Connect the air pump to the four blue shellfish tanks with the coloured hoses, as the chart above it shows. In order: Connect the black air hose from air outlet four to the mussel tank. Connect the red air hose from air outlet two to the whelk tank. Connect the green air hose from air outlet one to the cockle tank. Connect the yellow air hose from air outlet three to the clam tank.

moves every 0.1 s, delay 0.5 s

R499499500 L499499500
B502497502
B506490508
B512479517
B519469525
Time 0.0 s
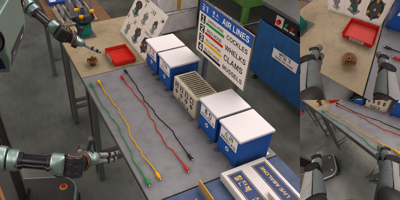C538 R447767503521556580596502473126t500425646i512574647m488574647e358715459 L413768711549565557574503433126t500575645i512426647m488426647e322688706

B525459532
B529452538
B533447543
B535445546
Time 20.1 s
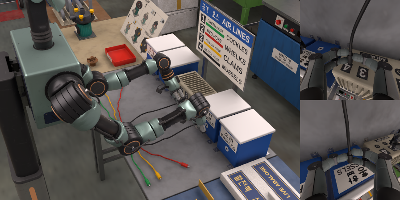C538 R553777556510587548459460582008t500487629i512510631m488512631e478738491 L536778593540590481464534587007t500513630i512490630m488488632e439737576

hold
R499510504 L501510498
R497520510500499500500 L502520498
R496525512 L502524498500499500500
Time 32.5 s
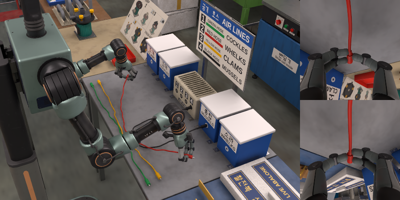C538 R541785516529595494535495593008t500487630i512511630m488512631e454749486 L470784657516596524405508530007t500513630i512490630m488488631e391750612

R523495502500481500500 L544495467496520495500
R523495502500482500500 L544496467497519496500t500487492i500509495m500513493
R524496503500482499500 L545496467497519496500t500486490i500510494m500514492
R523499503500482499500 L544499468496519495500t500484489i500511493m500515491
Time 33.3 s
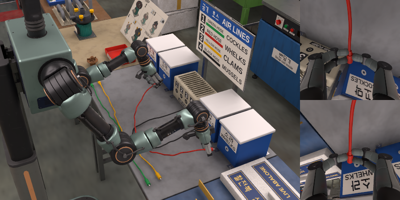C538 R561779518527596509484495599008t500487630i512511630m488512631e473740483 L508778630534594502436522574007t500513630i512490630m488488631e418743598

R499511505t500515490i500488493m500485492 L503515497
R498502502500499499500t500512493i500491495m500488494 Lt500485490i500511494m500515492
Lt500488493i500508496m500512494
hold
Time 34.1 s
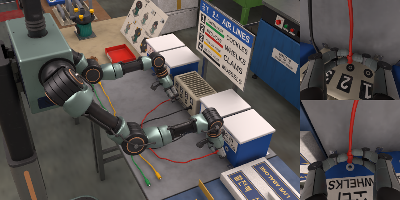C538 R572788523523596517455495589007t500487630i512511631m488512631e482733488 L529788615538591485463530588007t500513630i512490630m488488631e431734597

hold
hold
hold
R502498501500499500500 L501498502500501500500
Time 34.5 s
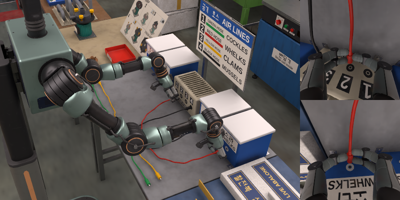C538 R571788523523596517455495589007t500487630i512511631m488512632e482734488 L529788615538591485463530588007t500513630i512490630m488488632e430734597

R505498501500498499500 L504496504
R506497502500498499500 L506496504
R505498502 L505497504
R505498503501499500500 L505498503
R504499503 L504498502
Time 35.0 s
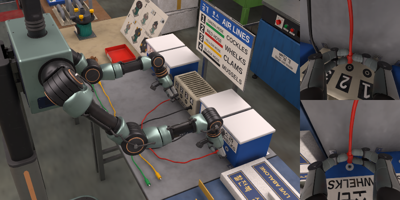C538 R572788523523596517455495589007t500487630i512511631m488512632e482733488 L529788615538591485463530588007t500513630i512490630m488488632e430734598

R504498502 L504499502
R504498502 L504499502
R505498503t500513492i500490494m500487493 L505498503t500486491i500510494m500514492
R507498504499500500500t500514490i500489493m500486492 L507498504500500500500t500485489i500511493m500515491
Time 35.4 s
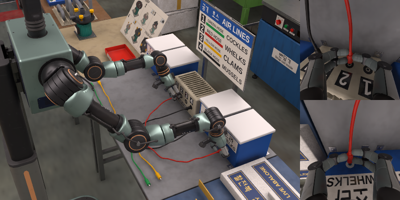C538 R575788524523596518453495588007t500487630i512511631m488512632e484731489 L531787617538591485463530588007t500513630i512490630m488488632e433732600

R509497505t500516489i500488492m500484491 L509498505t500483488i500512492m500516490
R510497506i500487492 L511497506500500500500
R511497506500500500500 L512497506500500500500i500512493m500516491
R512497507 L513497507500500500500
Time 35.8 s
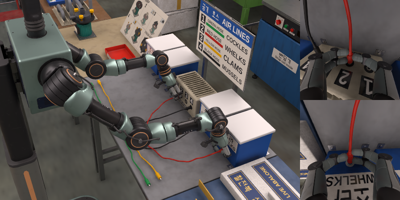C538 R576788524523596519453494588007t500487630i512511631m488512632e486729491 L533787617538591485463530588007t500513630i512490630m488488632e435730601

R512497507
hold
R508497505500500499500
hold
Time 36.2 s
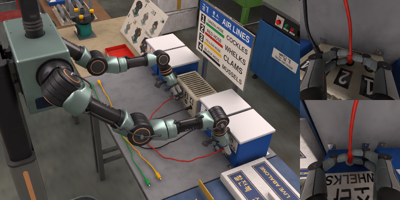C538 R577788525522596517453495588007t500487630i512511630m488512632e489726493 L534787618536592484463530588006t500513630i512490630m488488631e438726603

hold
R505497503501500499500 L505497504501500498500
R501498501501500498500 L501497502
R498498500501500498500 L498498500501500498500
R496498499 L496498500
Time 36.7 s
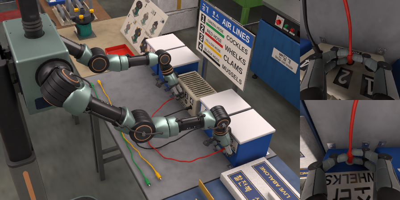C538 R578788525521596517453495588007t500487630i512511631m488512631e491723494 L535788618536592484463530588006t500513630i512490630m488488631e440723605

R496498499500500499500 L496498500
Rt500515490i500488493 Lt500484489i500511494m500515491
Rt500512493i500491495m500487494 L496498500500500499500t500486491i500510495m500514493
Rm500487493 Lt500487491i500509495m500513493
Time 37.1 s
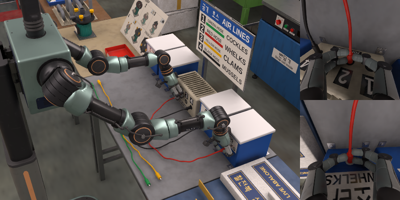C538 R578788525522596518453495588007t500487630i512511631m488512631e489725493 L535788618537592485463530588006t500513630i512490630m488488631e438726604

Rt500512492 Lt500485490i500510494m500515492
Rt500512492 Lt500485489i500511494m500515491
Rt500508494i500495496m500492495 L497498499t500490493i500506496m500510494
R497497499t500499498i500503498m500501497 L498498500t500499497i500497499m500501497
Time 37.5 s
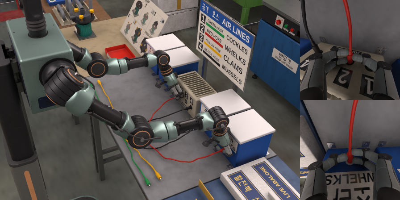C538 R578788525523596518453495588007t500487630i512510631m488512632e487728492 L535788618538591485463530588006t500513630i512490630m488488632e436728602

R497495499t500494500i500508500m500507499 L498495500t500507499i500491500m500494498
R496490499500501500500t500493500i500509500m500508499 L496490500t500508500i500491501m500493499
R491480495500503500500t500493501 L488480499500497501500t500508501i500492501m500492500
R484473490500507500500t500497500i500503500m500503500 L479474501500493501500t500503500i500496500m500496500
R474474486500513500500 L466475508501487502500i500499500m500499500
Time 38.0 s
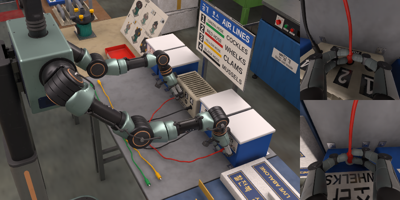C538 R578788525523596518453495588007t500487630i512510631m488512632e487728492 L535787618539591485463530588006t500513630i512490630m488488632e436729602

R466480486500517500500 L456482516501483503500
R463488487500519500500 L451489522501481504500
R465495489500520500500 L450496525501481504500
R466499491500520500500 L450500523501481504500
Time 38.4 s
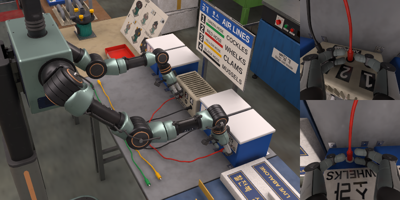C538 R576784524523596518454495589021t500481629i512519630m488518631e486729490 L533784618538591486462530588020t500520630i512482630m488482631e434730601

R467500491500519500500 L450501519501481503500
R466500490500520500500 L450500514501480504500
R465499489500520501500 L450499510501480504500
R466499490500519501500 L453499508502481504500
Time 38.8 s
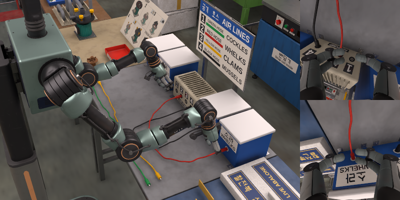C538 R564776518527595512474495596023t500480629i512519630m488519631e476738483 L517776624537593495443527578022t500520629i512481630m488481630e423740597

R466499490500519500500 L452500510502480504500
R467499490500519500500 L454500512501480503500
R467499490500520500500 L453500514501481503500
R466500492500520500500 L452500516501481504500
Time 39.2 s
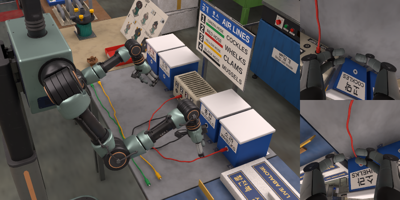C538 R551776514530595504503495600023t500480629i512519630m488519631e465745479 L496776632533594506423523559022t500520629i512481630m488481630e409747596

R466499496500520500500 L452499517501481504500
R466499503500519501500 L453499517501481504500
R465499509500519501500 L452500518501480504500
R463499506500519500500 L453500518501480503500
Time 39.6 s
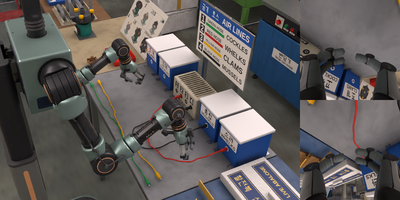C538 R537776510530595496529494595023t500480629i512519630m488519631e454749478 L477776636526595516409518536022t500520629i512481630m488481630e396751595

R460500499499520500500 L451500519501480503500
R459503486499519500500 L452502517501481503500
R459508476500519500500 L454507516501482504500
R464520471500518500500 L458519514501483504500
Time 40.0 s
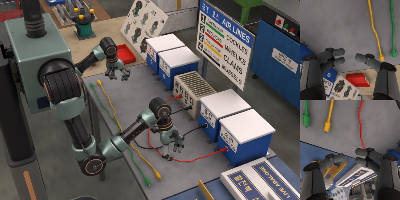C538 R523776508527596488556494583023t500480629i512519630m488519631e443752482 L457776643515596523401513510022t500520629i512481630m488481630e381753602

R473530473500516501500 L464530511501485503500
R483532479500512501500 L473531507501489502500
R489527486500508500500 L482526505500492501500
R494516493500504500500 L490515503
